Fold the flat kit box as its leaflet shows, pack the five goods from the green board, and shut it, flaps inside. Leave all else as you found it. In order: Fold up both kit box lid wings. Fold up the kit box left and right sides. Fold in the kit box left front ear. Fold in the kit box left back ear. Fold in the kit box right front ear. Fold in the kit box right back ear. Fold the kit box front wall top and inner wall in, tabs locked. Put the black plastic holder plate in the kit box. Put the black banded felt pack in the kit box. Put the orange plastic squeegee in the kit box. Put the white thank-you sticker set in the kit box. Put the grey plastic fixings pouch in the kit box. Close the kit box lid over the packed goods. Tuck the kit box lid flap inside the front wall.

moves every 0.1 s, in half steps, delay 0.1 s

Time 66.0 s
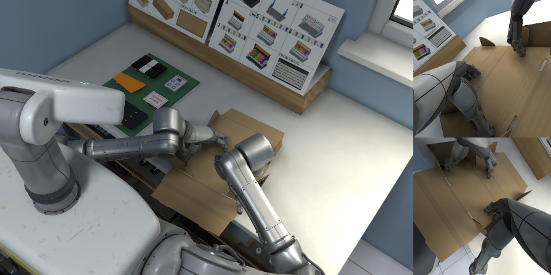C551 R528754407489589457515545588104t508479627i525623629m507624629r489623625e558724327 L503764450504600496413502451104t508520627i525377628m506376628r488376625e394728424

R497498528501500504500
R496496556501500506500r500500501
R505486568501498508500
R516472560501498506500r500501500
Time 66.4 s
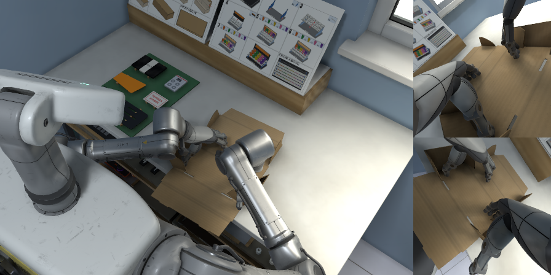C551 R527754414486589457514545588104t508479627i525623629m507624629r489623625e557722335 L503764450504600496413502451104t508520627i525377628m506376628r488376625e394728424

R525454543503492507500
R530442525503484505500
R531438511504476503500e539454521
R526444502504472503500i500499500m500499500r500499500e553444511
